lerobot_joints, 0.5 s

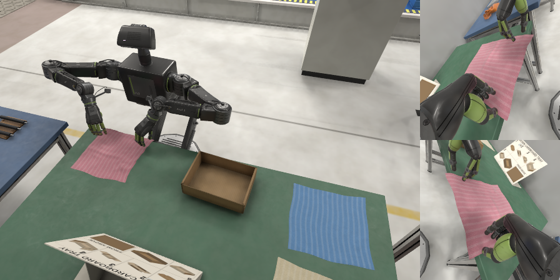R joints 109 58 -99 137 78 -58 43, 366 -114 33, 1 0 -100, 74 68 1, 29, tips 13 26 125, 24 69 129, 1 69 128, -14 69 124, -30 69 112. L joints 92 63 -79 141 75 -69 44, 352 136 32, 1 -1 -100, -79 61 -1, 30, tips 12 -24 124, 25 -69 129, 1 -70 129, -14 -69 124, -30 -70 112. Torso joints 238. Base. Camera 1098 788 1014, -63 -25 -73, -35 94 -2
{"right_j1.pos": 108.9, "right_j2.pos": 58.1, "right_j3.pos": -98.6, "right_j4.pos": 136.8, "right_j5.pos": 77.7, "right_j6.pos": -58.4, "right_j7.pos": 42.5, "right_grip.pos": 30, "right_thumb_x.pos": 13.3, "right_thumb_y.pos": 25.5, "right_thumb_z.pos": 125.0, "right_index_x.pos": 24.0, "right_index_y.pos": 68.9, "right_index_z.pos": 128.8, "right_middle_x.pos": 1.3, "right_middle_y.pos": 69.3, "right_middle_z.pos": 128.2, "right_ring_x.pos": -13.8, "right_ring_y.pos": 69.2, "right_ring_z.pos": 123.8, "right_little_x.pos": -29.8, "right_little_y.pos": 69.5, "right_little_z.pos": 112.4, "left_j1.pos": 92.3, "left_j2.pos": 63.3, "left_j3.pos": -79.3, "left_j4.pos": 141.1, "left_j5.pos": 75.5, "left_j6.pos": -68.8, "left_j7.pos": 44.0, "left_grip.pos": 31, "left_thumb_x.pos": 12.4, "left_thumb_y.pos": -24.2, "left_thumb_z.pos": 124.3, "left_index_x.pos": 25.0, "left_index_y.pos": -68.7, "left_index_z.pos": 129.3, "left_middle_x.pos": 0.6, "left_middle_y.pos": -69.9, "left_middle_z.pos": 128.7, "left_ring_x.pos": -13.9, "left_ring_y.pos": -69.3, "left_ring_z.pos": 123.9, "left_little_x.pos": -30.4, "left_little_y.pos": -70.1, "left_little_z.pos": 112.0, "t1.pos": 238.4, "forward.pos": 0.0, "left.pos": 0.0, "turn_left.pos": 0.0}

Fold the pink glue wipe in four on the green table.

{"right_j1.pos": 110.2, "right_j2.pos": 54.4, "right_j3.pos": -97.5, "right_j4.pos": 132.6, "right_j5.pos": 76.3, "right_j6.pos": -62.5, "right_j7.pos": 50.0, "right_grip.pos": 70, "right_thumb_x.pos": 14.4, "right_thumb_y.pos": 5.1, "right_thumb_z.pos": 124.0, "right_index_x.pos": 21.5, "right_index_y.pos": 87.7, "right_index_z.pos": 125.5, "right_middle_x.pos": 3.1, "right_middle_y.pos": 87.9, "right_middle_z.pos": 125.9, "right_ring_x.pos": -12.8, "right_ring_y.pos": 87.5, "right_ring_z.pos": 121.8, "right_little_x.pos": -27.9, "right_little_y.pos": 89.1, "right_little_z.pos": 109.1, "left_j1.pos": 94.4, "left_j2.pos": 58.5, "left_j3.pos": -78.7, "left_j4.pos": 136.8, "left_j5.pos": 73.7, "left_j6.pos": -74.0, "left_j7.pos": 51.6, "left_grip.pos": 71, "left_thumb_x.pos": 14.2, "left_thumb_y.pos": -5.1, "left_thumb_z.pos": 123.5, "left_index_x.pos": 22.7, "left_index_y.pos": -88.2, "left_index_z.pos": 126.5, "left_middle_x.pos": 3.6, "left_middle_y.pos": -88.0, "left_middle_z.pos": 125.4, "left_ring_x.pos": -12.9, "left_ring_y.pos": -87.6, "left_ring_z.pos": 121.4, "left_little_x.pos": -27.5, "left_little_y.pos": -90.3, "left_little_z.pos": 109.3, "t1.pos": 238.4, "forward.pos": 0.1, "left.pos": 0.0, "turn_left.pos": 0.0}
